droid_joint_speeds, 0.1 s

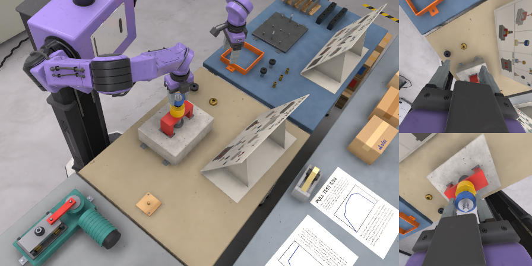R joints 121 11 59 111 -47 -69 139, 380 13 214, 0 0 -100, -58 -82 0, 46. L joints 131 53 48 108 83 91 -124, 484 260 282, 0 0 -100, 64 -77 0, 70. Torso joints 834. Base. Camera 716 -770 1237, -16 54 -82, 91 40 8

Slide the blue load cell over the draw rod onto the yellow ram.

[-0.04, -0.04, -0.06, -0.01, -0.08, 0.09, 0.00, 0.61, 0.00, -0.01, 0.00, 0.00, 0.00, 0.00, 0.00, 0.25, 0.000, 0.000, 0.000, 0.00]
